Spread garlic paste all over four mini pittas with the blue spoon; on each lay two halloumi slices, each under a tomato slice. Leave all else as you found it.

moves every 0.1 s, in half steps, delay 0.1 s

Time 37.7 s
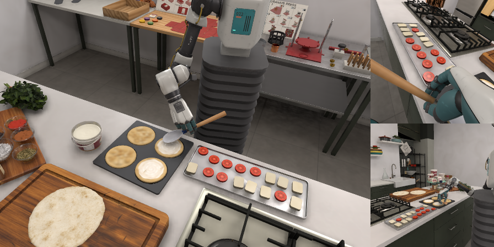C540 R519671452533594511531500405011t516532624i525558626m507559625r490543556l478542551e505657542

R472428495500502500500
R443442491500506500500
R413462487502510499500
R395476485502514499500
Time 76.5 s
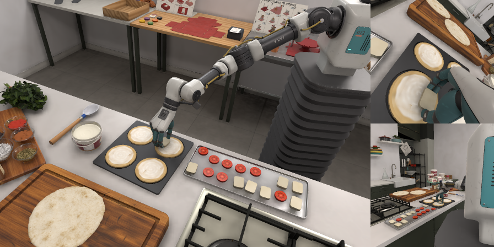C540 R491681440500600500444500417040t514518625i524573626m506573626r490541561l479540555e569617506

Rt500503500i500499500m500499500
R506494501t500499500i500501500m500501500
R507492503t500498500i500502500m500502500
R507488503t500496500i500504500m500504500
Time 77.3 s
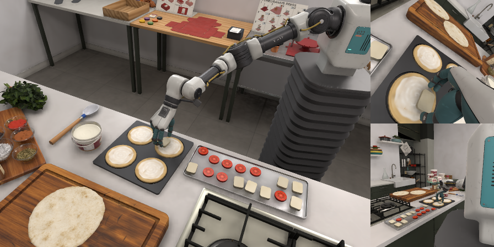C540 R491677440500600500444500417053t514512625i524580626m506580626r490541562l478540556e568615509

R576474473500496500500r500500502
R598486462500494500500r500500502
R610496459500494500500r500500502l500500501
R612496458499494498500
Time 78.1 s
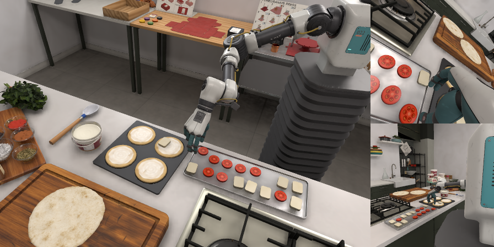C540 R527672426500600500450500414054t515512625i524581626m506581626r490541566l478539559e567615523

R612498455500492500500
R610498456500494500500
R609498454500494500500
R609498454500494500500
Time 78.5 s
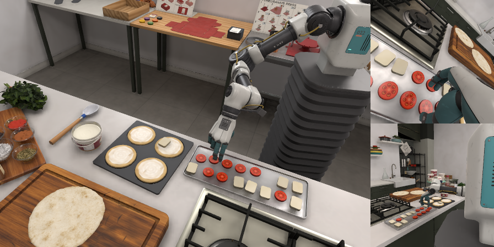C540 R549672417500600500453500412054t515512625i524581626m506581626r490541566l479539560e577630518

R611498453500494500500
R610498456500494500500
R610496456500494500500
R610498456500492500500
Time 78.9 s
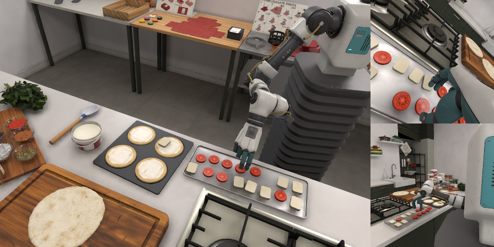C540 R571672408500600500457500410054t515512625i524581626m506581626r490541566l479539560e596647506

R610498456
R609498457502494499500
R609498457502494499500
R606498457500494500500
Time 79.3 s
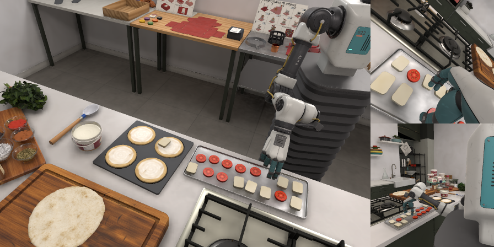C540 R593672399500600500461500408054t515512625i524581626m506581626r490541566l479539560e621654493

R592506464498494501500
R571518473
R541532486500498500500
R520536494
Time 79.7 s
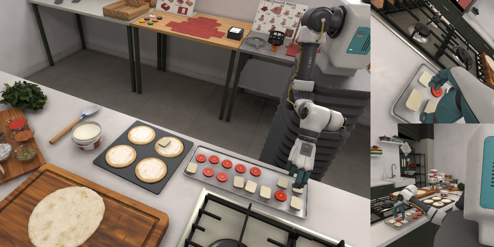C540 R611674392499600500464500407054t515512625i524581626m506581626r490541566l479539560e640654486

R506526501
hold
hold
R503496501
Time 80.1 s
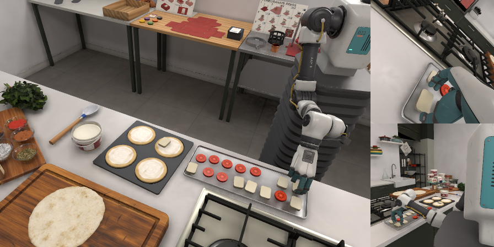C540 R614679391500600500465500406054t515512625i524581626m506581626r490541566l479539560e643654487

hold
R503504501500498500500
R503520501
R501524502
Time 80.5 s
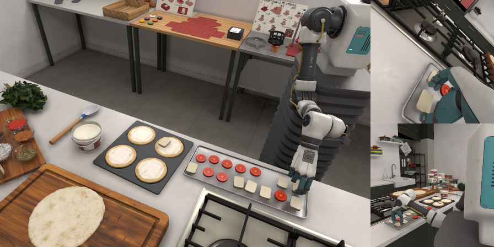C540 R614679391500600500465500406054t515512625i524581626m506581626r490541566l479539560e643655487

R501514502
hold
hold
hold
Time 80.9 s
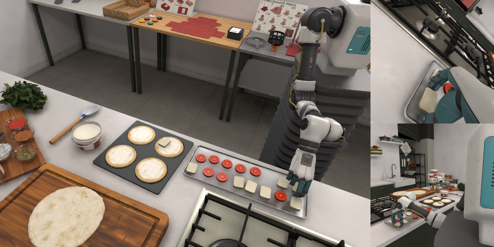C540 R614683391500600500465500406054t515512625i524581626m506581626r490541566l479539560e642655488

hold
R500498500
hold
R500498500
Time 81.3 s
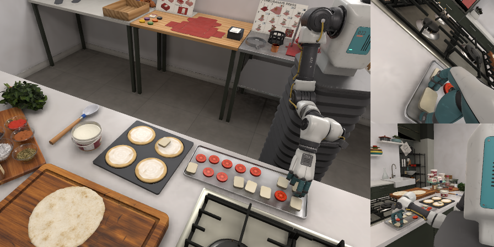C540 R614683391500600500465500406054t515512625i524581626m506581626r490541566l479539560e642655488

hold
hold
hold
Rt500505500i500495500m500495500
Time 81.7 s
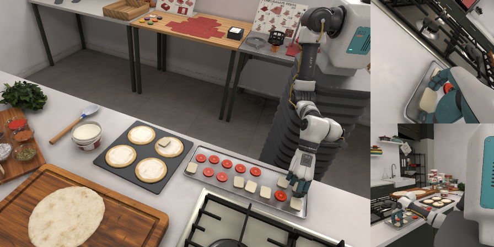C540 R613683391500600500465500406054t515512625i524581626m506581626r490541566l479539560e642655488

hold
Ri500494500m500494500
Rt500504500i500494500m500494500
Rt500501499i500498499m500499499
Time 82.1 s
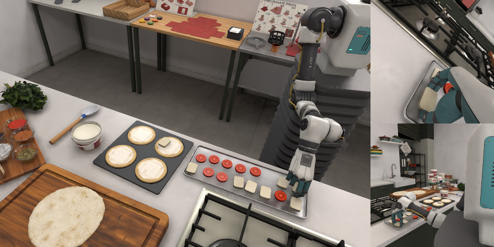C540 R613683391500600500465500406046t515516625i524577626m506577626r490541566l479539560e642655488

Rt500505499i500498499m500499499r500500499l500500498
R501492502r500500497
R501474502t500506500i499498500m500498500l500500497
R499454503i499497500m500497500r500500497
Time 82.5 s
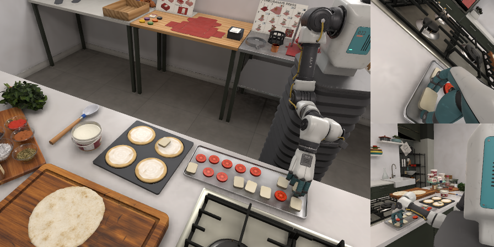C540 R613683391500600500465500406044t515516624i524575625m506576625r490541565l479539558e642655487

R490442507l500501498
R472446512r500501498
R445464523500504500500
R420482533500506500500
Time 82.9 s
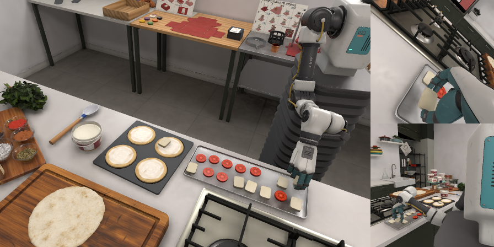C540 R612675391500600500465500406043t515517625i523575625m506575625r490541562l479540556e639654486

R402494540500506500500
R396496542500506500500
R397496544500506500500
R397496544500508500500
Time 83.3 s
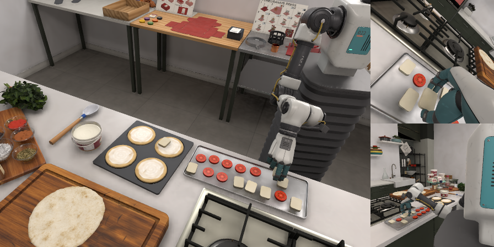C540 R592672399500600500462500408042t515518625i523574625m506575625r490541561l479540556e620654493

R397496541500508500500t500505499i500497500m500497499l500500499
R396496542500508500500
R396496542500506500500
R396496542500506500500
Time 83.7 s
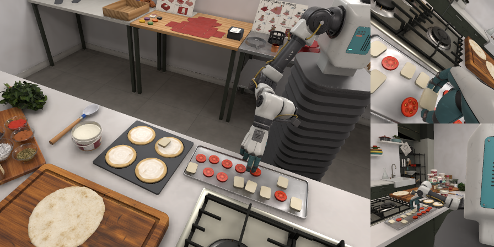C540 R570672407500600500457500410041t515518625i524574626m506574625r490541561l478540555e597646504

R394496543500506500500
R394496543498508501500
R397496541498508501500
R396496542500508500500
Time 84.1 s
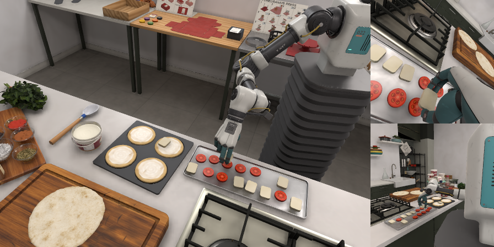C540 R549672415500600500453500412040t515518624i524574626m506574625r490541561l478540555e579632515

R397496541500506500500
R396496542501506502500
R396496542499506503500
R397496541498508501500
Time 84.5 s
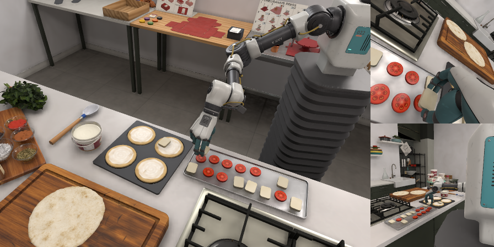C540 R527672424500600500449500414040t515519624i524573626m506574625r490541561l478540555e569619520

R402498540500508500500
R416504536
R441520523501504502500
R469536514
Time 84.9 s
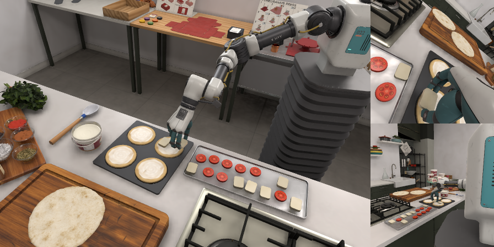C540 R506673432501600500445500416040t515519624i524573626m506574625r490541561l478540555e567615517

R490540507
R499532503
R504516499
hold
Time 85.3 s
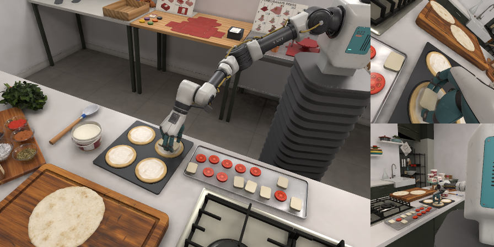C540 R501680433500600500444500417040t515519624i524573626m506574625r490541561l478540555e570620511

hold
hold
hold
hold
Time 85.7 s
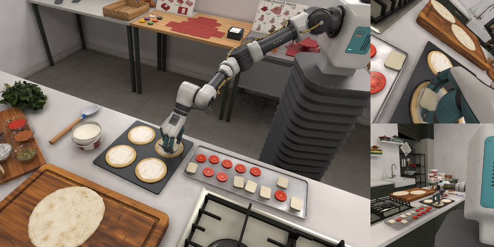C540 R501681433500600500444500417040t515519624i524573626m506574625r490541561l478540555e571620511

R504494502
hold
R504494502
hold
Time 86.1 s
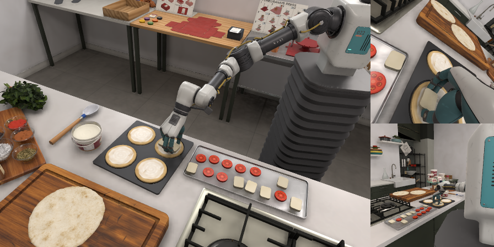C540 R501681433500600500444500417040t515519624i524573626m506574625r490541561l478540555e570620511

hold
Rt501503500m500499500
R504494502t500501500i500499500
R504492502t500498500i500502500m500502500
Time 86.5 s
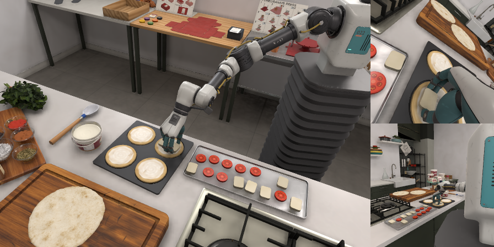C540 R501681433500600500444500417040t515519624i524573626m506574625r490541561l478540555e570620511

R504490502t500496500i500504500m500504500
R506476501t500494500i500508500m500507500r500500501l500500501
R509462499i500506500r500500502l500500502
R520454494500502500500t500498500
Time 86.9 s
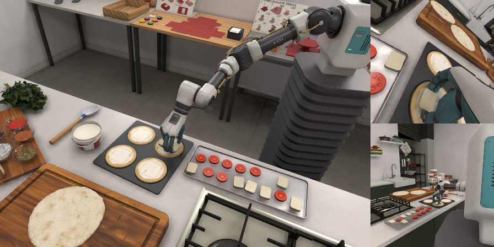C540 R502679433500600500444500417048t515515624i524577626m506578625r490541561l478540555e570619512

R541458489500506500500r500500502l500500502
R569472480500510500500r499500502l500500502
R592486471500514500500
R604496465499516498500r500500502
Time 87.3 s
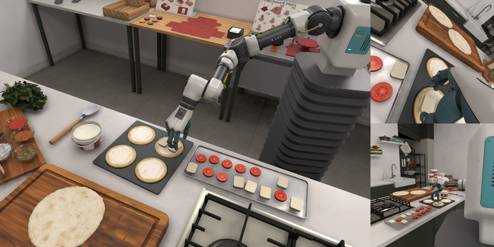C540 R509672431500600500441500419053t515513624i524581626m506581625r490541563l478540558e567615518

R606498464499516498500l501500501
R608498463500516500500r500499501
R608496463500516500500r500499501l501499501
R607496461500514500500
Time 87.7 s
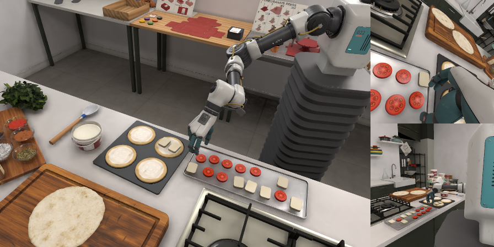C540 R530672424500600500432500426053t515513624i524581626m506581625r490541565l479540559e572624519

R605498462500514500500
R605498462502516499500
R606500464502516499500
R588508469500512500500
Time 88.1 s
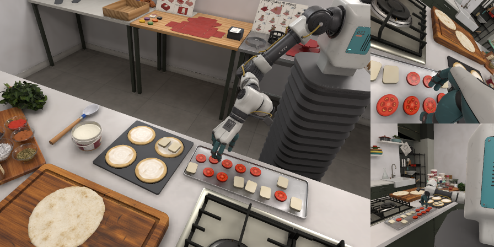C540 R551672417500600500425500434053t515513624i524581626m506581625r490540566l479539560e588641510

R567520478500508500500
R536532490
R517536496500502500500
R504524499
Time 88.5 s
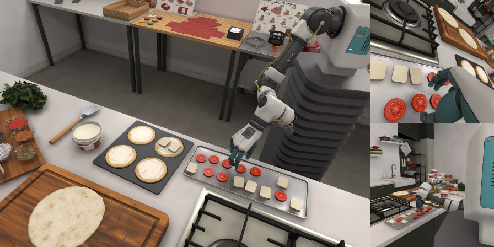C540 R565676412500600500420500439053t515513624i524581626m506581625r490540566l479539560e604650502

hold
hold
hold
R501514502
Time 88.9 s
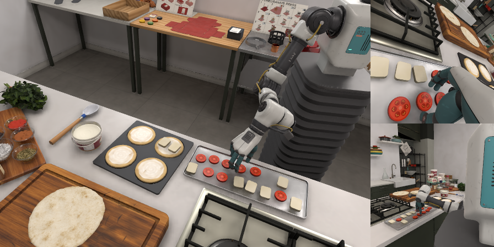C540 R565679411500600500420500440053t515513624i524581626m506581625r490540566l479539560e606651502

R502530503
R502526503
hold
R503498501
